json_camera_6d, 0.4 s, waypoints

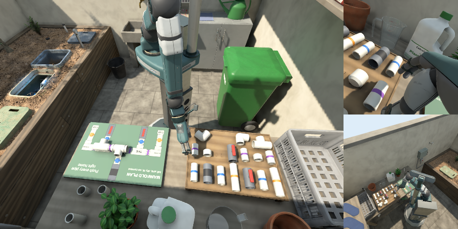R 87 146 783, 36 60 71, -13 79 -60, 76, tips 15 1 124, 23 92 125, 6 92 125. Base. Camera 1732, -2 -61 -79
{"arm": {"position": [0.087, 0.146, 0.783], "rotation": [0.924, -0.127, -0.361, -0.126, 0.789, -0.601], "gripper": 0.076, "thumb": [0.015, 0.001, 0.124], "index": [0.023, 0.092, 0.125], "middle": [0.006, 0.092, 0.125]}, "base": [0.000, 0.000, 0.000]}

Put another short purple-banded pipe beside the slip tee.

{"arm": {"position": [0.101, 0.146, 0.783], "rotation": [0.916, -0.146, -0.374, -0.121, 0.788, -0.604], "gripper": 0.076, "thumb": [0.015, 0.002, 0.124], "index": [0.023, 0.092, 0.125], "middle": [0.006, 0.092, 0.125]}, "base": [0.000, 0.000, 0.000]}
